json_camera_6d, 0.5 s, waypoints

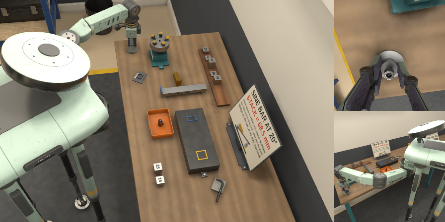R -185 -345 1841, -6 58 81, 2 81 -58, 27. Base. Camera 1329, 6 -58 -81
{"arm": {"position": [-0.185, -0.345, 1.841], "rotation": [0.998, 0.020, 0.063, 0.021, 0.811, -0.585], "gripper": 0.027}, "base": [0.000, 0.000, 0.000]}

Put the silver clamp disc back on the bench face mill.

{"arm": {"position": [-0.151, -0.428, 1.711], "rotation": [0.998, 0.043, 0.043, -0.010, 0.810, -0.586], "gripper": 0.019}, "base": [0.000, 0.000, 0.000]}
